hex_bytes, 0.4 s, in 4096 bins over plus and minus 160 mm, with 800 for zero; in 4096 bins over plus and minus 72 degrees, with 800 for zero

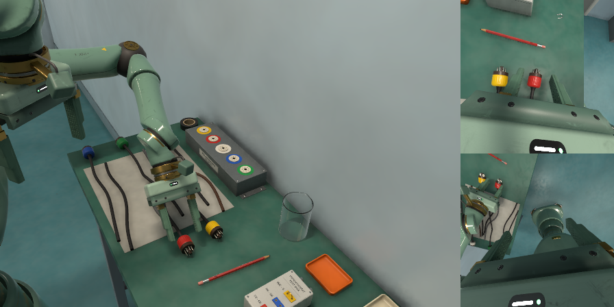R -259 327 447, 0 100 0, -40 0 -92, 110. L -80 616 559, 30 77 -57, -88 0 -47, 52. Camera 1525, 2 58 81, 100 -3 0

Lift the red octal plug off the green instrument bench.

8008008008008008000006DA8008F47F9830803860
